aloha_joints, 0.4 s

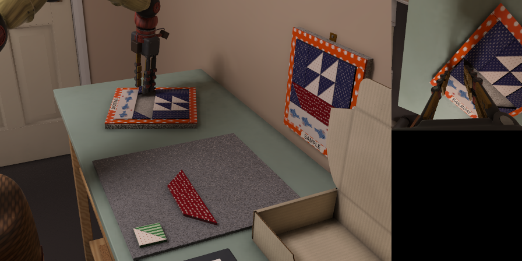R joints -42 45 14 55 8 64 -169, 589 544 52, -7 11 -99, 45 -88 -13, 39. Torso joints 119. Base. Camera 271 -937 653, 29 84 -46, 95 -32 0
[-0.727, 0.786, 0.250, 0.961, 0.141, 1.116, -2.945, 0.30, 0.119, 0.000, 0.000, 0.000]

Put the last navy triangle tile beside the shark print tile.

[-0.730, 0.793, 0.256, 0.961, 0.142, 1.102, -2.944, 0.27, 0.119, 0.000, 0.000, 0.000]
